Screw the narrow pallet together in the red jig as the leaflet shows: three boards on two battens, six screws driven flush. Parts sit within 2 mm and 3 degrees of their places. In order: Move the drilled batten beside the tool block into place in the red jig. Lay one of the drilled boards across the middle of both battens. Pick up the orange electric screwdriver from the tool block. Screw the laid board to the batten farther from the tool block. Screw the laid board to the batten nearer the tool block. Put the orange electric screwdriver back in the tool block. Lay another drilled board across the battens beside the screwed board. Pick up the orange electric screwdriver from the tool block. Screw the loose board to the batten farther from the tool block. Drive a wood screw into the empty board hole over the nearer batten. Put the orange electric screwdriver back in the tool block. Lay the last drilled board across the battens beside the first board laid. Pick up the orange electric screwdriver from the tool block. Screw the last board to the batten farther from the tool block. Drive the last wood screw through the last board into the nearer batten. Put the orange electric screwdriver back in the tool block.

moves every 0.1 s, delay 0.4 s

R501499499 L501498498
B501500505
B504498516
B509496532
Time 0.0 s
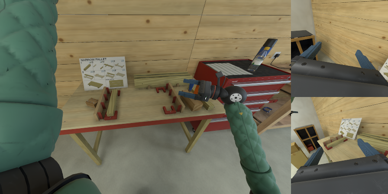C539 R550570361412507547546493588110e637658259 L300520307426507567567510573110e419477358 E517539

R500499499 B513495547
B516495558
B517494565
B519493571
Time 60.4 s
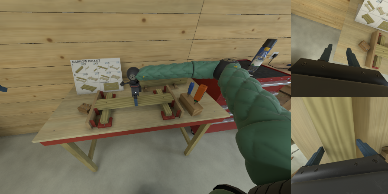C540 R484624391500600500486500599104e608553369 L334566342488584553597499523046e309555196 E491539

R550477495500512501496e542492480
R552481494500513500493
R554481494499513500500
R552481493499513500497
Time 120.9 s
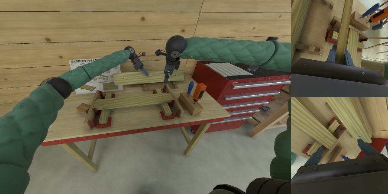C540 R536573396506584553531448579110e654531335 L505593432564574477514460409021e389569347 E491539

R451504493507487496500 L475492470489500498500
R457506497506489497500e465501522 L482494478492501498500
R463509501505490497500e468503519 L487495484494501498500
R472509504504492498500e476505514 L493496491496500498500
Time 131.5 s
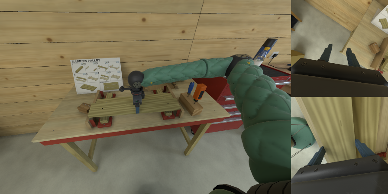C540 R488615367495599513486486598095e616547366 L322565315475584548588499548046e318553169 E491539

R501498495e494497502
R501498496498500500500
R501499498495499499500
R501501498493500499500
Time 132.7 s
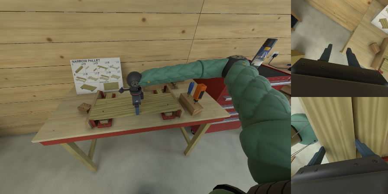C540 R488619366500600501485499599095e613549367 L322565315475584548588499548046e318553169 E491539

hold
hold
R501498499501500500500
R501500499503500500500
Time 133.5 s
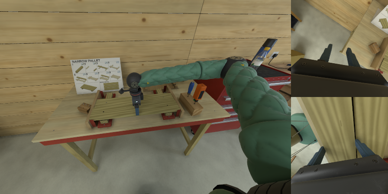C540 R488622367500600501485499599095e613550367 L322565315475584548588499547046e318553169 E491539

hold
hold
hold
hold
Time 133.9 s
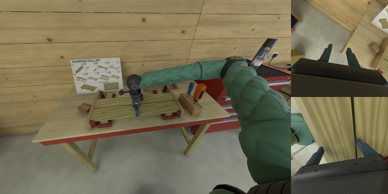C540 R488622367500600505486495599105e612550368 L322565315475584548588499548046e318553169 E491539

hold
hold
R501499499
R501501499
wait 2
R503479500500501500500
R508460500500503500497e506478496
R521459502500508500500
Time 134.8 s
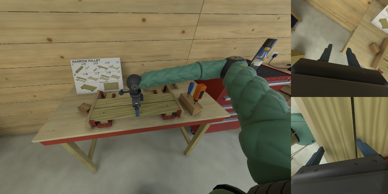C540 R488623367500600505486495599104e612550368 L322565316475584548588499548046e318553169 E491539

R535469503500513500494
R544474505499517501500
R546477505499518501497
R546477506499519500500e538491477
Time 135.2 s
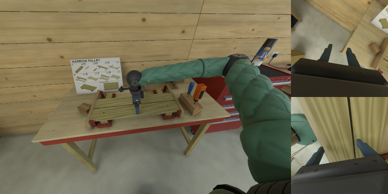C540 R489614367500600506488494599104e614544366 L322565315475584548588499547046e318553169 E491539

R546477505499519500497e537491475
R545478505499518500500e536494474
R546479505500518500497e536497472
R546479505500518500500e534496471
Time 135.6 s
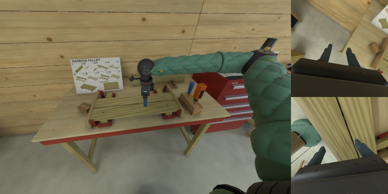C540 R505602369500600505510495599095e631540358 L322564316475584548588499547046e318553170 E491539

R547480506499519501497
R546482505499519501500
R546483505499519500497
R547484505499519500500
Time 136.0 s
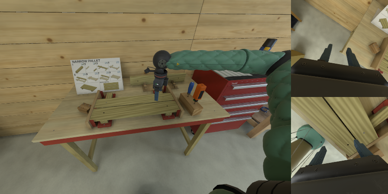C540 R525594371501600504537496593089e648538345 L321565316475584548588499548046e318553169 E491539

R547485506500518500497e527501468
R546487505500518500500
R546487505499519500497
R546489505499519500500
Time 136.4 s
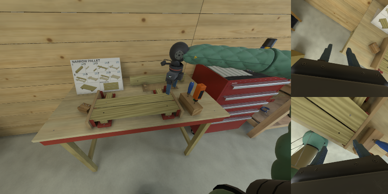C540 R544586374501600502562498579083e662538331 L321565316475584548588499547046e317553169 E491539

R545489505499518500500
R544491505500517500500
R540494505500516500496e514504476
R533497504500514500500
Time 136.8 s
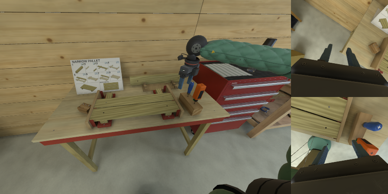C540 R564580377500600501581499558077e674539316 L321565316475584548588499547046e317553170 E491539

R528498503500511500500
R519501501500507500500
R512502500500505500500
R506501500
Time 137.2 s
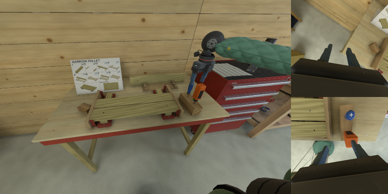C540 R581577379500600500593500536073e681542304 L321565316475584548588499547046e317553170 E491539

hold
hold
hold
hold
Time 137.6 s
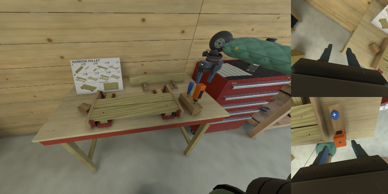C540 R590578380500600500597500524073e684544298 L321565316475584548588499548046e317553170 E491539

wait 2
R500513500500501500496
R499527501500501500491
R500534500500501500500
R501535499500501500494
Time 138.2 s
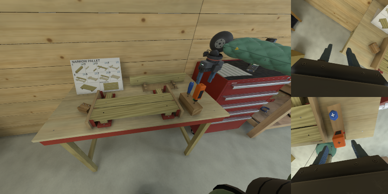C540 R591578380500600500597500523073e684544298 L321565316475584548588499548046e317553170 E491539

R501535499
R501534499e500505501
R501524499e500501501 Le499501504
R501513499
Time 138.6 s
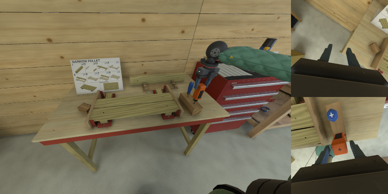C540 R590589381500600500598500522058e684547298 L321565316475584548588499548046e317553170 E491539

R500504499
R500500499
hold
R501499499500500501460
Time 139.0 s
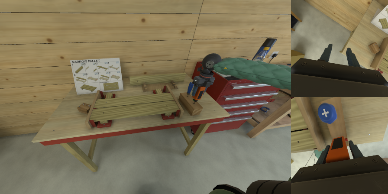C540 R590602381500600500598500522058e685549297 L321565316475584548588499547046e317553170 E491539

R501499499500500501460
R501499499500500500460
R500499499500500500460
R500499499500500500490
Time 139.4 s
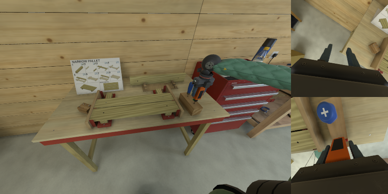C540 R590603381500600500598500522058e685549297 L321565316475584548588499548046e317554170 E491539

R500499499500500500490
R501499499500500500490
hold
hold
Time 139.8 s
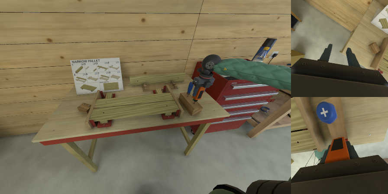C540 R590603381500600500598500521042e685549297 L321565316475584548588499548046e317554170 E491539

hold
hold
R501480499
R501461499
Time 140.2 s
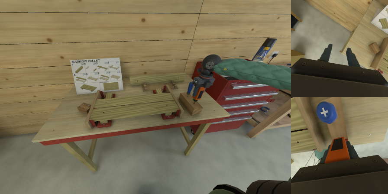C540 R590603381500600500598500522042e685549297 L321565316475584548588499548046e317554170 E491539

R500452499
R497454499
R482466499
R465481499e484486530
R452492499e478483538
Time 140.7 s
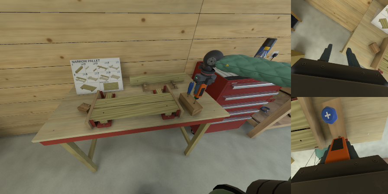C540 R590595380499600500598501521042e685548297 L321565316475584548588499548046e317554170 E491539

R447496499
R445497498
R446497498
R448497498e468488541
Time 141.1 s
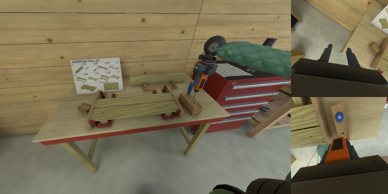C540 R583582381500600500598500521042e681544304 L321565316475584548588499548046e317554170 E491539

R448498498e466487540
R447498499e463488540
R447498499e461490539
R447497499e458490538
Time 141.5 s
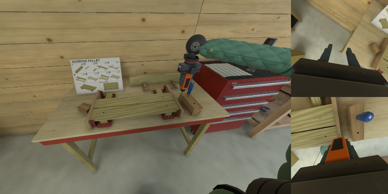C540 R560581380500600500598500522042e670538321 L321565316475584548588499548046e317554170 E491539

R446497498501500501500e455491537
R447498498e453492535
R448498498e453491532
R447498498
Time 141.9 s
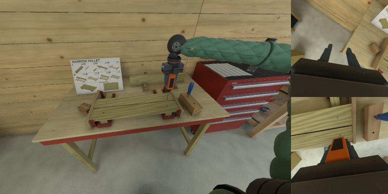C540 R537581380500600500598500521042e655532337 L321565316475584548588499548046e317554169 E491539

R448497499
R448497499
R447497498
R446498498e445493522
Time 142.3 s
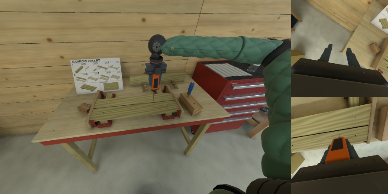C540 R513581380500600500598500521042e636528352 L321565316475584548588499548046e318554169 E491539

R448498499
R447497498
R448497498
R447497499
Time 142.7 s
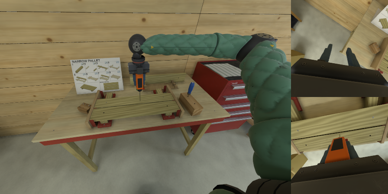C540 R490581380500600500598500521042e615526363 L322565315475584548588499548046e318554169 E491539

R447498499501500500500
R448498499
R447497498e442499505
R448497498e443498502
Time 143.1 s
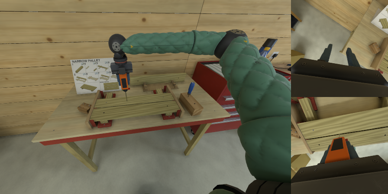C540 R467581379500600500598500521042e594523370 L322565315475584548588499548046e318554169 E491539

R448497498501499501500
R448497499
R447497499
R451500499
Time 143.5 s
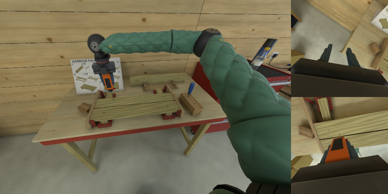C540 R444581379500600500598500521042e570522373 L322565315475584548588499548046e318554169 E491539

R455502499
R462503500
R472503500
R482503500
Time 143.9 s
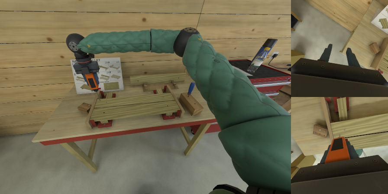C540 R420580379500600501598500522042e547522372 L322565315475584548588499548046e319554169 E491539

R489503500
hold
R500499499
hold
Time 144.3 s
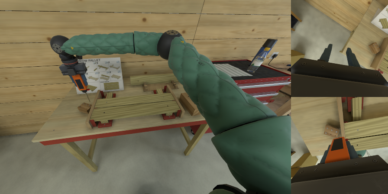C540 R403583379500600501597500522042e531524370 L323565315475584548588499548046e319554169 E491539

hold
hold
hold
hold
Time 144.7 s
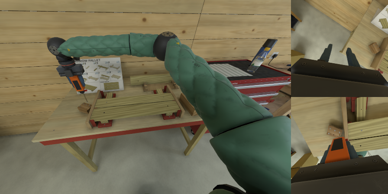C540 R400584379500600501597500522042e527525369 L323565315475584548588499547046e319554169 E491539

R501503501
R501509502
R501513502
R501511502
R502508501
R502505499
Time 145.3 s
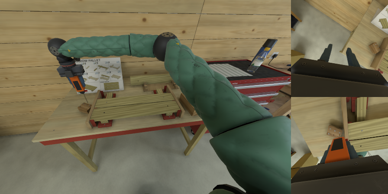C540 R400586380500600501598500522042e527526369 L323565315475584548588499548046e319554169 E491539

R501503498
R501503499
R501503500
hold
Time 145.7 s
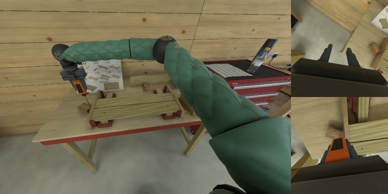C540 R400592381500600501598500522042e527529370 L323565315475584548588499548046e319554169 E491539

R501503499
hold
hold
hold
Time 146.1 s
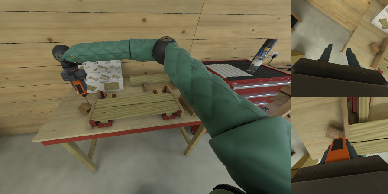C540 R400592381500600501598500522042e527530370 L323565316475584548588499548046e319554170 E491539

hold
R502486499
R502471499
R502461498
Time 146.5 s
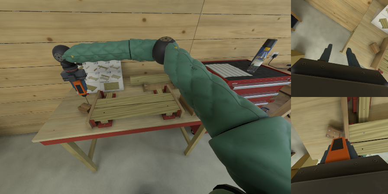C540 R400592381500600501597500522042e527530370 L323565316475584548588499548046e319554170 E491539

R503459495
R510465483
R518470471501501500500
R525476466
